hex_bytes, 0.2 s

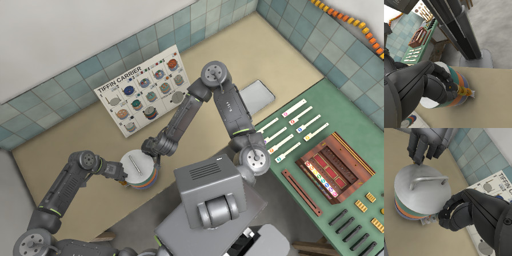R -166 1057 307, 11 99 -5, -91 12 41, 20, tips 13 23 104, 20 56 105, 6 56 105, -8 36 47, -18 35 43. L -306 1057 208, -12 99 1, -99 -12 12, 20, tips 14 -22 104, 20 -55 105, 5 -55 106, -9 -35 47, -18 -35 43. Base. Camera 2026, 0 93 37, 100 0 0

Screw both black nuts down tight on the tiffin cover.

80080080080682C8FEEEB80080080080080080080280A80D8008008008008008007F98008037F97DC8FCEF280080080080080080080C8007F9800800800800800800800800800
